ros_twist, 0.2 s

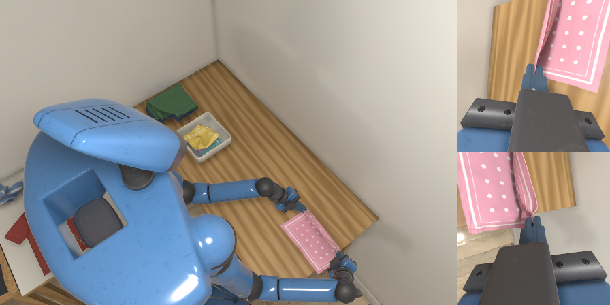R 519 -381 894, 57 47 -68, 78 -4 63, 2. L 537 -146 895, 50 -49 -71, -80 4 -60, 2. Base. Camera -26 -515 2378, 28 44 -85, 80 -60 -5

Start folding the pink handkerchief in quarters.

right_twist: {linear: {x: -0.048, y: 0.011, z: -0.055}, angular: {x: -0.03, y: -0.05, z: 0.02}}
right_gripper: {position: 0.005}
left_twist: {linear: {x: -0.047, y: 0.011, z: -0.055}, angular: {x: 0.02, y: -0.04, z: 0.00}}
left_gripper: {position: 0.000}
cmd_vel: {linear: {x: 0.000, y: 0.000}, angular: {z: 0.00}}
